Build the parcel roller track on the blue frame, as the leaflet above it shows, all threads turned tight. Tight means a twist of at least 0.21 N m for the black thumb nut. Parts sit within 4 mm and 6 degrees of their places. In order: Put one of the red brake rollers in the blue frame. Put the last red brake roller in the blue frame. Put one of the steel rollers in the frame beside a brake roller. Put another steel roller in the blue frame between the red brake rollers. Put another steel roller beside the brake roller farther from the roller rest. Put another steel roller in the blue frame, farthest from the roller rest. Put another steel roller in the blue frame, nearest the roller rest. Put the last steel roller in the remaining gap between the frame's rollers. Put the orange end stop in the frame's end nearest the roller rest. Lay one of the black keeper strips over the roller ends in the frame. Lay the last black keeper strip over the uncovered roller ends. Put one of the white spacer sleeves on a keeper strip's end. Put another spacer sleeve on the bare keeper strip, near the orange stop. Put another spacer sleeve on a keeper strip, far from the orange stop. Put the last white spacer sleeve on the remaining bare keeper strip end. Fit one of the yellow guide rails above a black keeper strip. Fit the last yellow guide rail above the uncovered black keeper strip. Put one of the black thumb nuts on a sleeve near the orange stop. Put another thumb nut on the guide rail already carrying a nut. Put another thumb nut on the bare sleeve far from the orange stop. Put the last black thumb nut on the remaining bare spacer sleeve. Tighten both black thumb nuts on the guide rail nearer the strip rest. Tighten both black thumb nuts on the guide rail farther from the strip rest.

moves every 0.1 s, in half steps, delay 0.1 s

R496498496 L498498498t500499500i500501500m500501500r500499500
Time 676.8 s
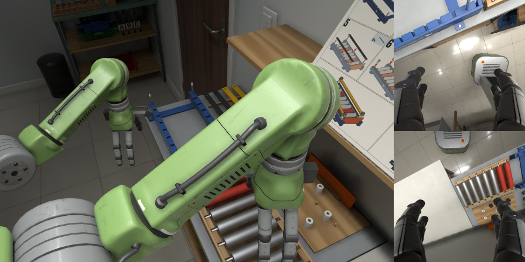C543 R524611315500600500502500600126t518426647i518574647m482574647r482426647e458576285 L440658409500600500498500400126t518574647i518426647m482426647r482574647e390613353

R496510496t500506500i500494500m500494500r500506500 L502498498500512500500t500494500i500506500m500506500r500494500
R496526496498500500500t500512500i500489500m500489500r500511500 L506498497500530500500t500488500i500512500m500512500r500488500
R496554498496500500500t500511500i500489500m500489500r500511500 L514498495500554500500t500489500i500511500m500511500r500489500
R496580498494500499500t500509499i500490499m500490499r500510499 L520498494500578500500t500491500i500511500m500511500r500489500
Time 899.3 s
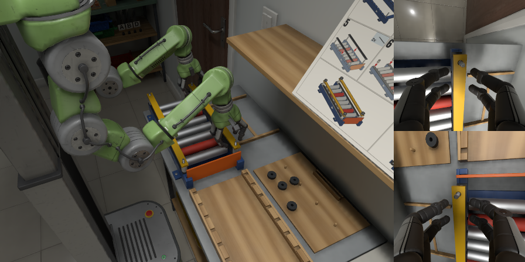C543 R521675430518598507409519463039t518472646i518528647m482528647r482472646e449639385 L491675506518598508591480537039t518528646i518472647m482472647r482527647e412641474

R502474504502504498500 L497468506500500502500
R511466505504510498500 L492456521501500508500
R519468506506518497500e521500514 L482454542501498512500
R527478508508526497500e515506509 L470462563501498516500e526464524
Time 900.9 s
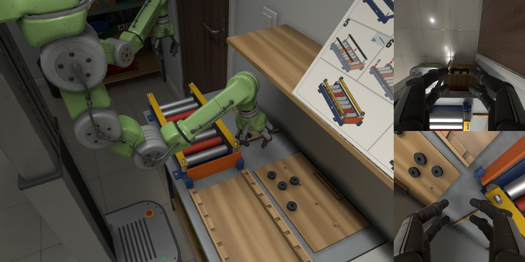C543 R544674421526596513412517545040t518472647i518528647m482528647r482472646e460640386 L456662566500600500593500538040t518528646i518472647m482472647r482527647e419626503

R525522462509532507500 L479498530500500500500
R525522462507532507500 L491498511
R525524462507532507500
R526524459507532507500 L500496496
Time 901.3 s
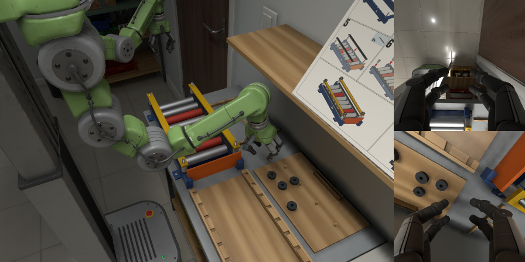C543 R550680414523596513425509566040t518472647i518528647m482528647r482472646e464640385 L453662570500600499593500538040t518528646i518472647m482472647r482527647e419625506

R525522462507532509500
R525522462505532510500
R521520468505528508500
R514514475502520504500
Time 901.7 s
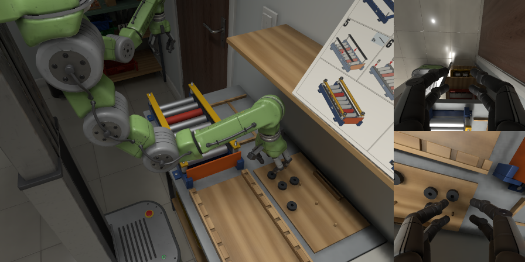C543 R555685406519597513442501582040t518472647i518528647m482528647r482472646e469639383 L453662570500600500593500538040t518528646i518472647m482472647r482527647e419625506

R509506485500512502500 L498498498
hold
R500498496500502500500
hold
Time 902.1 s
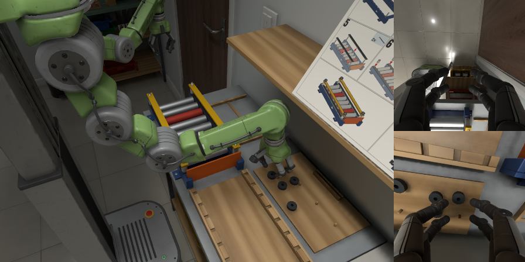C543 R556686404518598512447500585040t518472647i518528647m482528647r482472646e470639383 L453662570500600500593500538040t518528646i518472647m482472647r482527647e419625506

hold
hold
R500504500
R500510500
R502518500502498498500
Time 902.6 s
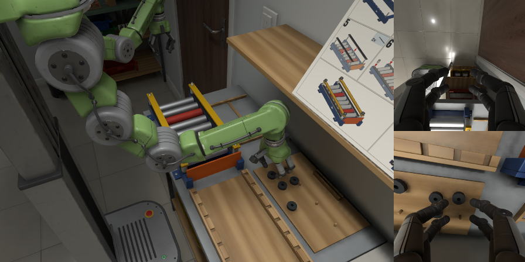C543 R557687404518598512447500585040t518472647i518528647m482528647r482472646e470639383 L453662570500600500593500538040t518528646i518472647m482472647r482527647e419625506

R504526500
R504524500
R502516500
R500506500
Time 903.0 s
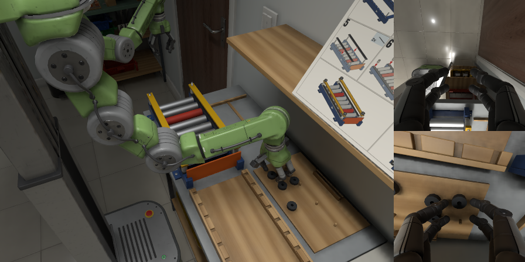C543 R558692404519597512446500584040t518472646i518528647m482528647r482472646e470639383 L453662570500600500593500538040t518528646i518472647m482472647r482527647e419625506

hold
R498500498
hold
Rt500503500i500496500m500497500r500502500
Rt500508500i500491500m500491500r500508500
